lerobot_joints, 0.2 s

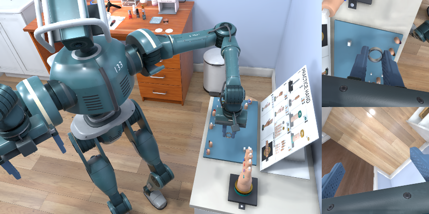R joints -5 125 38 117 -45 97 -136, 306 -282 490, 0 0 -100, 0 100 0, 110. L joints 90 71 -101 113 -94 80 -9, 402 328 194, 0 -1 -100, -79 -62 0, 23. Torso joints 405. Base. Camera 837 -217 1036, -61 36 -70, 59 80 -10
{"right_j1.pos": -5.3, "right_j2.pos": 124.8, "right_j3.pos": 38.2, "right_j4.pos": 116.8, "right_j5.pos": -44.9, "right_j6.pos": 97.4, "right_j7.pos": -136.2, "right_grip.pos": 100, "left_j1.pos": 90.1, "left_j2.pos": 70.6, "left_j3.pos": -101.0, "left_j4.pos": 112.9, "left_j5.pos": -94.0, "left_j6.pos": 79.6, "left_j7.pos": -9.3, "left_grip.pos": 21, "t1.pos": 404.9, "forward.pos": 0.0, "left.pos": 0.0, "turn_left.pos": 0.0}

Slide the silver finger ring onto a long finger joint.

{"right_j1.pos": -5.3, "right_j2.pos": 124.9, "right_j3.pos": 38.2, "right_j4.pos": 116.8, "right_j5.pos": -44.8, "right_j6.pos": 97.4, "right_j7.pos": -136.2, "right_grip.pos": 100, "left_j1.pos": 93.8, "left_j2.pos": 65.2, "left_j3.pos": -98.1, "left_j4.pos": 105.7, "left_j5.pos": -89.4, "left_j6.pos": 84.9, "left_j7.pos": -11.5, "left_grip.pos": 16, "t1.pos": 404.7, "forward.pos": 0.0, "left.pos": 0.0, "turn_left.pos": 0.0}
